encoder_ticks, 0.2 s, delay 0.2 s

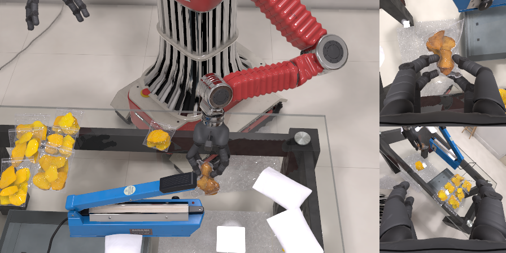R joints 65 28 -33 129 71 -84 67, 504 2 308, 24 75 -62, 94 -4 33, 126, tips 18 -74 147, 18 74 147, -18 74 147, -18 -74 147. L joints -11 51 16 129 -147 85 -31, 405 483 23, 29 23 -93, 62 -79 0, 23, tips 18 25 146, 18 -14 144, -18 -14 144, -18 14 144. Torso joints 166. Camera 956 1052 1192, -41 -48 -78, -74 67 -2
2791,2361,1670,3510,2858,1090,2811,126,18,-74,147,18,74,147,-18,74,147,-18,-74,147,1921,2630,2225,3512,379,3012,1695,23,18,25,146,18,-14,144,-18,-14,144,-18,14,144,166

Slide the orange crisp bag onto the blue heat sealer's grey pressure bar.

2791,2361,1670,3510,2858,1091,2811,126,18,-74,147,18,74,147,-18,74,147,-18,-74,147,1926,2650,2255,3545,406,3059,1705,10,18,23,146,18,-14,145,-18,-14,145,-18,14,145,166
